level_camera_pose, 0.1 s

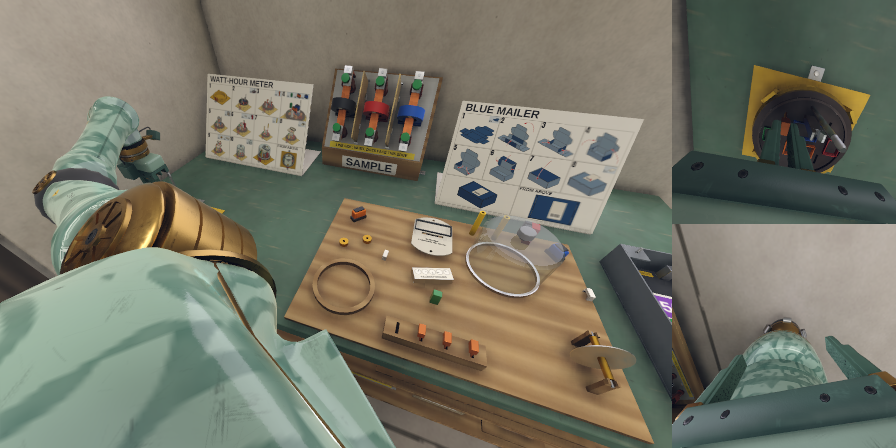R 216 929 -247, -1 100 0, -13 0 -99, 110. L -496 427 565, -2 100 2, 95 2 -31, 11. Base. Head 58 44. Camera 1369, 0 69 72, 100 0 0
R554732188499600500487500401110 L376607391498600502595502469011 B500500500 E500500

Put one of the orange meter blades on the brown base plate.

L376610391498600501595502469000
